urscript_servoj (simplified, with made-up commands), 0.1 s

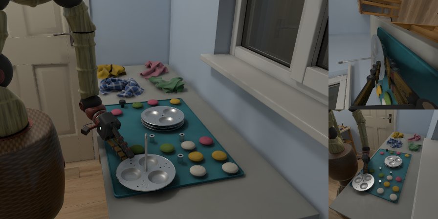R joints -12 10 69 100 -90 68 90, 394 -182 38, 20 -90 -38, -8 37 -92, 16. Torso joints 187. Base. Camera 94 -964 617, 44 79 -43, 88 -48 3
servoj([-0.2167, 0.1831, 1.2048, 1.7421, -1.5634, 1.1807, 1.5623])
rq_move(224)
set_torso([0.187])
set_base([0.000, 0.000, 0.0000])

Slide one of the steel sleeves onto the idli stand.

servoj([-0.2263, 0.1800, 1.2028, 1.7461, -1.5535, 1.1811, 1.5612])
